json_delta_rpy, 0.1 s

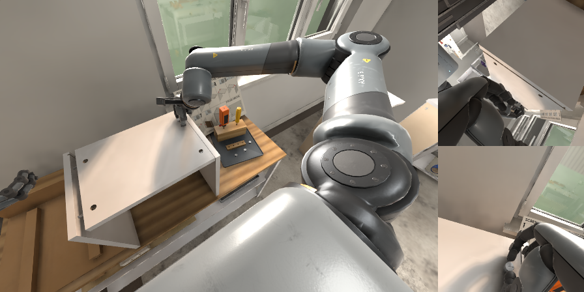R 550 -145 1108, 6 23 -97, 97 -25 0, 8, tips 17 28 108, 25 60 110, 6 44 66, -13 41 59. L 496 274 1208, 73 -68 -8, 62 62 48, 64, tips 17 -7 124, 27 -87 125, 6 -87 124, -16 -87 121. Base. Head -33 54. Camera 112 -40 1518, 50 -32 -80, -54 -84 0

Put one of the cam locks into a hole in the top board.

{"right": {"grip": 0.10, "index": {"index_x": 0.0, "index_y": 1.0, "index_z": 0.1}, "middle": {"middle_x": 0.0, "middle_y": 0.0, "middle_z": 3.0}, "ring": {"ring_x": 0.1, "ring_y": -0.5, "ring_z": 2.4}}}
